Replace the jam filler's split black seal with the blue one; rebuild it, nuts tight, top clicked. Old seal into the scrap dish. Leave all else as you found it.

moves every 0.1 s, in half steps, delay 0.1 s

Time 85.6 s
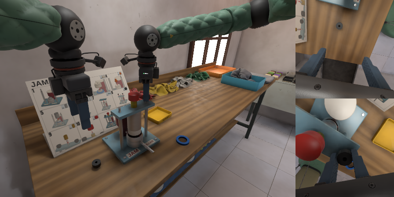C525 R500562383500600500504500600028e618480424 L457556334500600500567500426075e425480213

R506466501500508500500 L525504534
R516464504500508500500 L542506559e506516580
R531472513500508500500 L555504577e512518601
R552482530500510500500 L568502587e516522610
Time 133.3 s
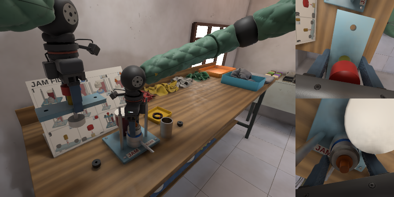C525 R489592373500600500511500599066e603498414 L452548340500600500567500426058e424477217

R502456498
R498440500502502500500
R494424501500504500507
R490410503500504500500
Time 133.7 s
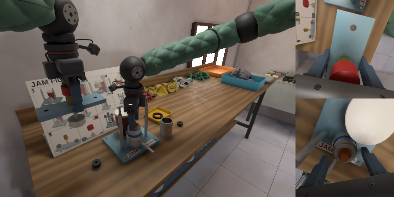C525 R488581373500600500512500599066e603492416 L452548340500600500567500426058e424477217

R489400504500504500500
R497400506500504500500
R506410511500506500500
R518438513
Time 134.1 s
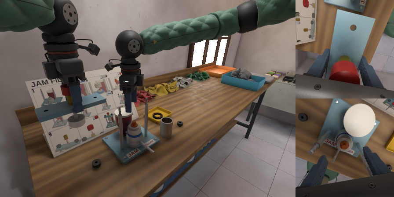C525 R487562375500600500515500599073e604483419 L452548340500600500567500426058e424477217

R528460518500504500500
R540478520500506500500
R553496522500506500500
R571516529500506500500
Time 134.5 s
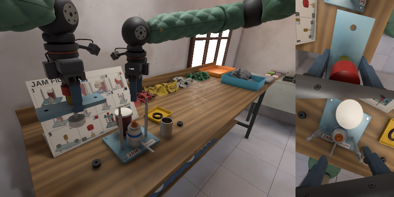C525 R494557379500600500519500598073e612480422 L452548340500600500567500425058e424477217

R580536530
R584552531500504500500
R584564531500506500500
R579570530500506500500
